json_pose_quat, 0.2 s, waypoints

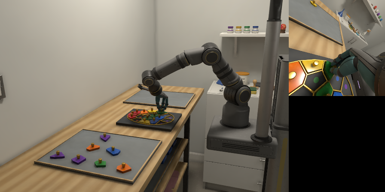R 436 64 43, 5 -1 -100, -52 -85 -2, 5, tips 13 28 104, 20 45 105, 6 47 105. Base. Camera 29 1360 512, 35 -90 -28, -93 -36 -2
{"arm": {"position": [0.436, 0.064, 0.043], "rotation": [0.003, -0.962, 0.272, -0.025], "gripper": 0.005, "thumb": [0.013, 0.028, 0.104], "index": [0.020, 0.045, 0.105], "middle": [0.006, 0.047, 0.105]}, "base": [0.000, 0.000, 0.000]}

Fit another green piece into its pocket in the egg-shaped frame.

{"arm": {"position": [0.438, 0.064, 0.039], "rotation": [-0.012, -0.962, 0.271, 0.008], "gripper": 0.000, "thumb": [0.013, 0.040, 0.100], "index": [0.020, 0.043, 0.105], "middle": [0.005, 0.041, 0.103]}}
